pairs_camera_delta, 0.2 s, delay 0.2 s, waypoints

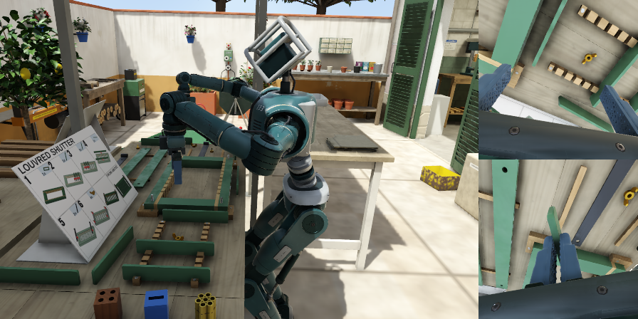R -275 -190 1687, 0 99 11, 86 -6 50, 7. L -187 38 1012, -3 94 34, 24 33 -91, 110. Base. Camera 569, 3 -94 -34

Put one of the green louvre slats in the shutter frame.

R: position x=+20 y=+44 z=-87 rotation rx=-15.0 ry=-33.4 rz=-1.5 grip=-7 | L: position x=+0 y=+0 z=+0 | base forward=-1 left=+0 turn_left=+0.0
